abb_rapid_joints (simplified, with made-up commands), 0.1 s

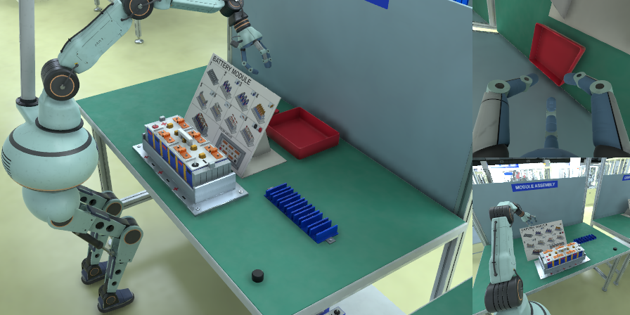R joints 12 35 60 -38 61 -79, 629 -276 239, 16 -62 -77, 18 79 -59, 48, tips 0 -32 146, 28 16 147, -28 16 146. Torso joints 206. Base. Camera -514 -1859 1153, 45 70 -56, 84 -54 0
MoveAbsJ [11.8,35.3,59.7,-38.2,61.4,-79.5], v10, fine, tool0;
g_MoveTo 47.9;
Set_thumb [0.0,-32.1,146.4];
Set_index [27.6,16.0,146.8];
Set_middle [-27.5,16.0,146.5];
Set_torso [205.7];
Set_base [0.0,0.0,0.0];

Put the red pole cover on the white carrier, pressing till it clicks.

MoveAbsJ [9.2,40.9,59.0,-46.2,58.4,-79.1], v400, fine, tool0;
g_MoveTo 47.8;
Set_thumb [0.0,-32.2,146.4];
Set_index [27.7,16.3,146.8];
Set_middle [-27.3,16.1,146.4];
Set_base [0.0,-0.1,0.0];
